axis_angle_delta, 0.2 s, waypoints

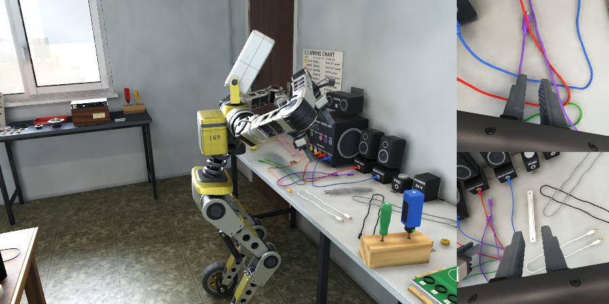R 372 -219 339, 57 0 -82, 0 -100 0, 23. L 408 18 91, 42 -21 -88, -44 -90 0, 17. Base. Camera -253 -1503 698, 16 93 -33, 98 -18 -4

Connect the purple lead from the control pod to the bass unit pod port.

right position: 0.0 0.0 0.0
left position: 2.7 0.6 -1.4; rotation: 0.00 0.00 1.00 3.5
base: 0.0 0.0 0.0
